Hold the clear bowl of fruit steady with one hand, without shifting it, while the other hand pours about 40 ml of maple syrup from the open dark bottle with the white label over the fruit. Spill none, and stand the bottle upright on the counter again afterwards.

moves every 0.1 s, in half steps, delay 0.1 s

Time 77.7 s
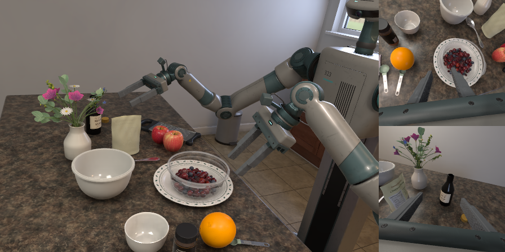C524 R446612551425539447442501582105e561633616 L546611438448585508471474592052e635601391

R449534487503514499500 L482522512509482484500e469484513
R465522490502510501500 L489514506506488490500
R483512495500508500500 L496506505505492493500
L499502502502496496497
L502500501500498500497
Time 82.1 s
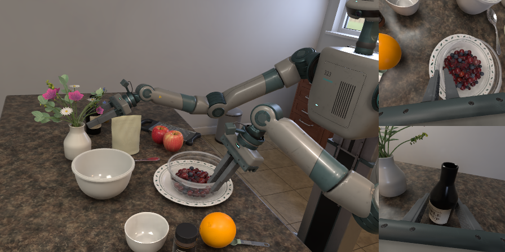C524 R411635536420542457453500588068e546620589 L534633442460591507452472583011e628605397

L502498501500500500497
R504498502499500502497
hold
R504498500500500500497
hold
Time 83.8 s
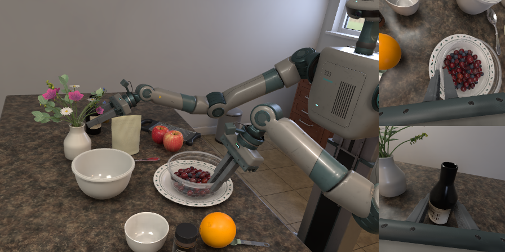C524 R411635536420542457453500588058e546620589 L533633442460591507452472583010e628605397

R543458512499488502500
R567446515499482502500
R589438516499476502500e524524567
R609438513500470500500e529524575
R623440506500466500500
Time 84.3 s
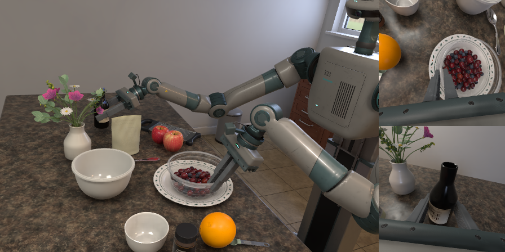C524 R421627538424541450445500584058e550624599 L533633442460591507452472583010e628605397

R631444499500464500500
R635446488499462502500
R637452478501462503500
R638456467500460504500
R636460455502460510500e526514535
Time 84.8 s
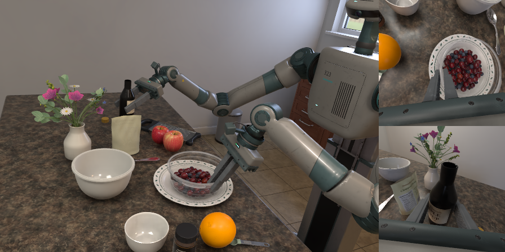C524 R448616538438541433426499567058e557628616 L533633442460591507452472583010e628605397

R634464444503460514500
R629468435503462519500
R623470428503462523500
R616476421506462526500
R611480412507462529500
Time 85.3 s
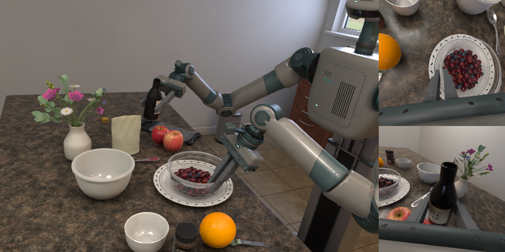C524 R476609526455537419411489544058e563632622 L533633442460591507452472583010e627605397

R603484405507462529500e496510468
R595488399510464528500e488508456
R583492396512464529500e479500446
R574494392514466530500e471494440
R560498389515466530500e464488431
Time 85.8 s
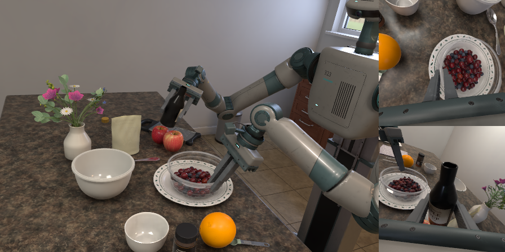C524 R497606505471535411407467517058e562633616 L533633442460591507452472583010e627605397

R548502386515468530500
R531504381515472530500
R516506379513478531500
R499506378510484532500
R487508382508490532500
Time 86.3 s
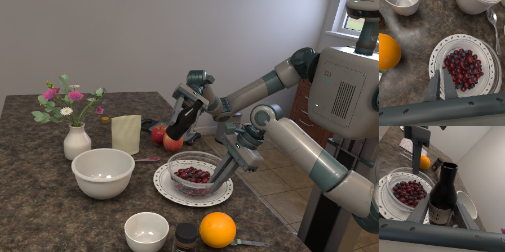C524 R506608480483540410416446492058e554630599 L533633442460591507452472583010e627605397

R476508397508494534500
R468506415504498536500
R468504441503500540500
R469502465500500541500
R474502485502500538500
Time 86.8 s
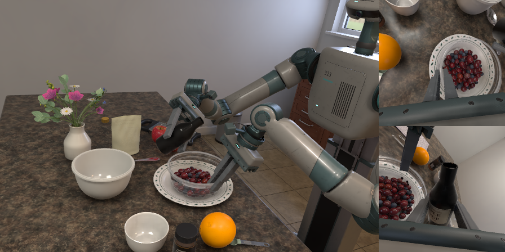C524 R501610458477540411434427484058e551626583 L533633442460591507452472583010e627605397

R479502498501500533500e508510497
R487500501501502524500e507510499
R493496501499502517500e507508499
hold
hold
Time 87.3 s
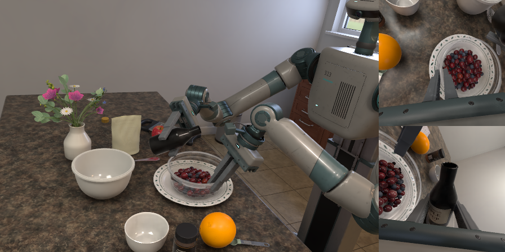C524 R497611455468534411452414484058e552628582 L534633442460591507452472583010e628605397

hold
hold
hold
R503498503
R502498505
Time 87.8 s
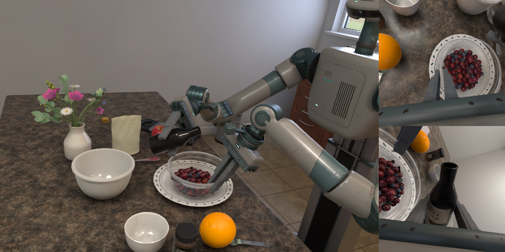C524 R497611455468534412453413484058e552628582 L534633442460591507452472583010e628605397

hold
hold
hold
hold
hold
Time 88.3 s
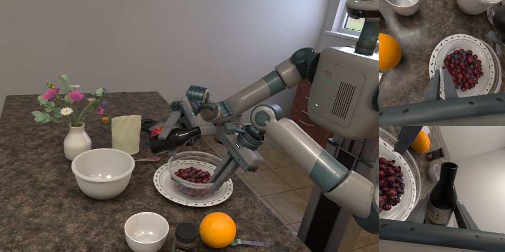C524 R497611456468534412453413484058e552628582 L534633442460591507452472583010e628605397

hold
hold
R501496503500500504500
R499494502500500511500
R497494501500500522500
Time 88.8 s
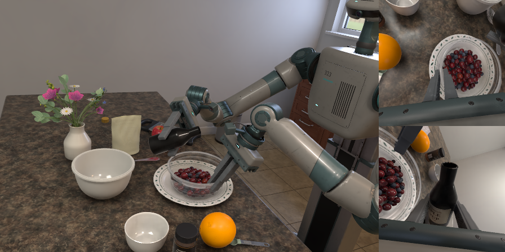C524 R497611456468534412453413484058e552628583 L534633442460591507452472583010e628605397

R495494502500500530500
R495492502502500538500
R495492502502500542500
R495490502502500542500
R495492502502500542500
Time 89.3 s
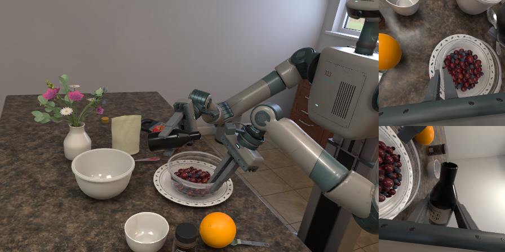C524 R495610456461526412474405483058e554630585 L534633442460591507452472583010e628605397

R499492502502500538500
R501494503500500535500
R503492503502500531500
R504492502501500529500
R504494502501500522500
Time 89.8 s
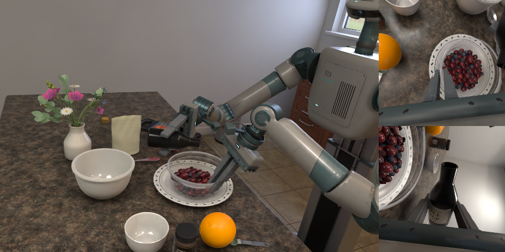C524 R494609456455515412502402482058e556633587 L534633442460591507452472583010e628605397

R504496502500500515500
hold
hold
hold
hold
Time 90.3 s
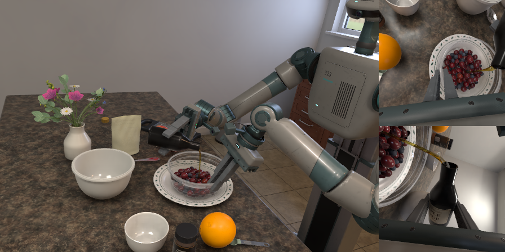C524 R494609456454510412513402482058e557634588 L534633442460591507452472583010e628605397

hold
hold
hold
hold
hold
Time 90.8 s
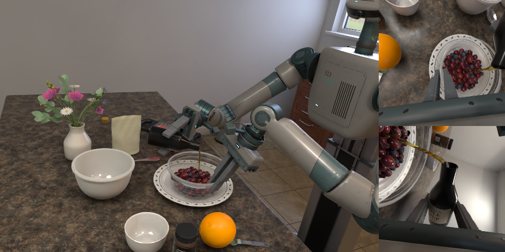C524 R494609456454510412513402482058e557634588 L534633442460591507452472583010e628605397

hold
hold
hold
hold
hold
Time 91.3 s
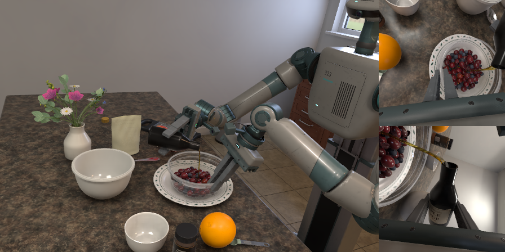C524 R494609456454510412513402482058e557634588 L534633442460591507452472583010e628605397

hold
hold
hold
hold
hold
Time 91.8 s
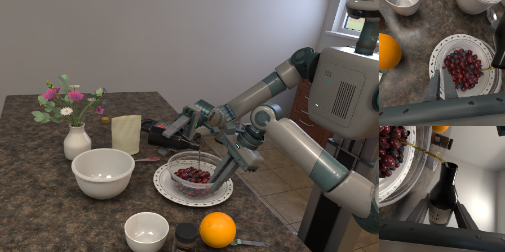C524 R494609456454510412513402482058e557634588 L534633442460591507452472583010e628605397

hold
hold
hold
hold
hold
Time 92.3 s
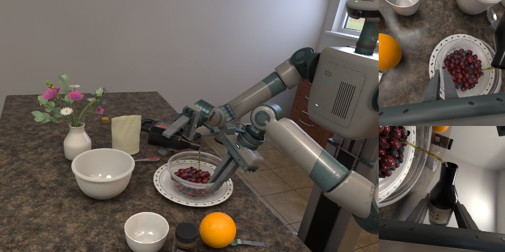C524 R494609456454510412513402482058e557634588 L534633442460591507452472583010e628605397

hold
hold
hold
hold
hold
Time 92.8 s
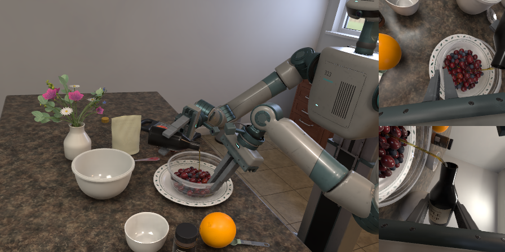C524 R494609456454510412513402482058e557634588 L534633442460591507452472583010e628605397

hold
hold
hold
hold
hold
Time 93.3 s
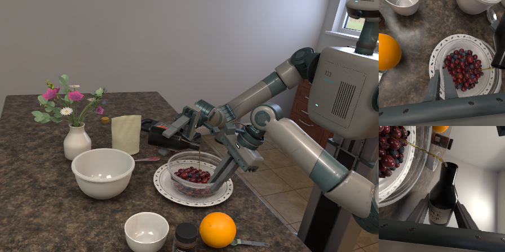C524 R494609456454510412513402482058e557634588 L534633442460591507452472583010e628605397

R502496501499500497500
R504498502499500493500
R504498502499500487500
R504498502500500478500
R504498502500500470500
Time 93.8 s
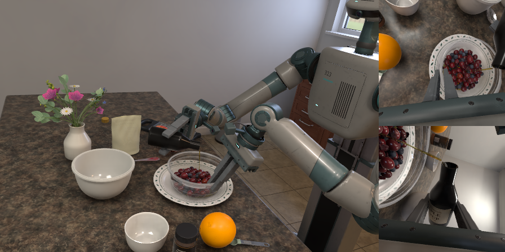C524 R494609456454511412510402482058e557634587 L534633442460591507452472583010e628605397

R504500502498500462500
R506502502498500458500
R506502500497500455500
R508500501497500455500
R513500501498500454500
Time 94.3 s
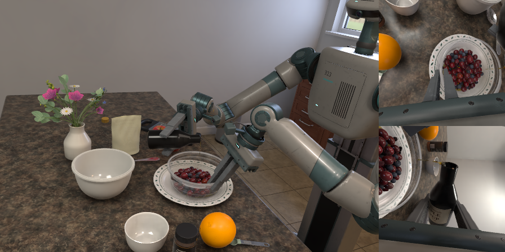C524 R495610456459523412481403483058e554631585 L534633442460591507452472583010e628605397

R514498502500498454500
R519496501499498456500
R523494503499500456500
R526494506499500456500 L504498502500500500525
R527492518498500458500
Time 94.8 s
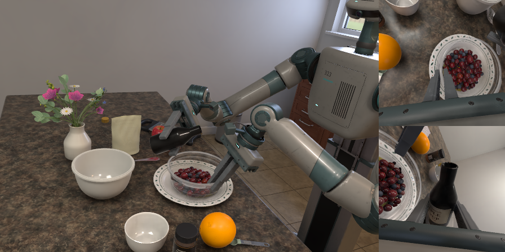C524 R498611456470535411449415484058e552628582 L534633442460591507452472583010e628605397

R531492535497500460500
R533490560497502462500e504508532
R536486580496502464500e510512550
R532486600494504467500 L504492502
R524486614493508469500 L506486500
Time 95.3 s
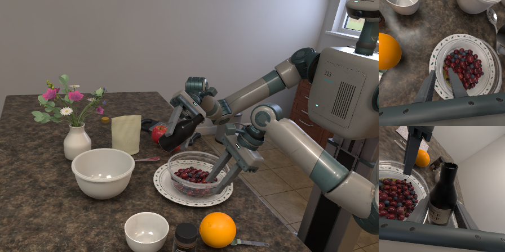C524 R503609463480541411427433486058e552628587 L534633442460591507452472583035e628605397

R511486619490514472500 L509478499
R497486620488518471500 L513468499
R481488618486524472500 L520454498
R466490616484528471500e536520574 L528442496500500500505
R453494612484530471500 L532430496
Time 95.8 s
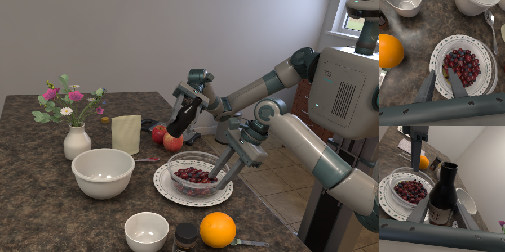C524 R505607490480539410412453499058e557631607 L536628442460591507452472583035e628603396

R442496608486532472500 L535424495500500500505e500452478
R431500603487534473500 L535420493e503438473
R422502597490534472500 L535422493500500500503e507424468
R414506592490534472500 L533430494e507434473
R405508586492534473500 L528442496e506450481
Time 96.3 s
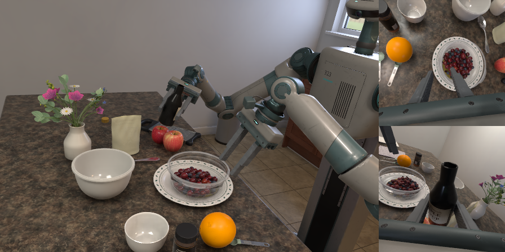C524 R492607513467535413407474525058e563633620 L543612440460591507452472583048e629592391

R399514581494536474500 L520458498e503464488
R393516574495536476500 L514470497e504472491
R387520567495536481500 L510484498e502480494
R384522560496536483500
R381526550498536488500
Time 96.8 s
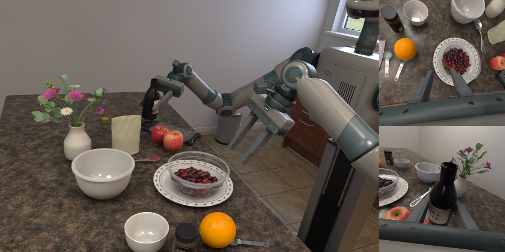C524 R472610529454538420412493547058e562631621 L546603440460591507452472583048e630583387

R378530542499536493500
R377534530502536496500
R376536522501536498500
R377540509502536501500e463486417
R381544500502536501500
